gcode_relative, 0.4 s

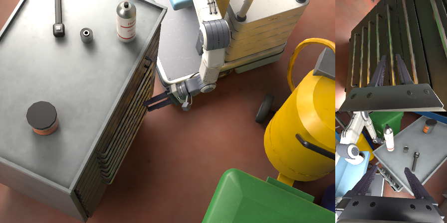R 618 -11 535, -12 73 -67, 99 0 -17, 80. L 555 531 63, 89 -6 -44, 39 -38 84, 28. Camera 857 1172 1999, -18 -29 -94, -93 35 7

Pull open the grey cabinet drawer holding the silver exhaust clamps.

T2 G91 G1 X22.2 Y-1.0 Z-10.6
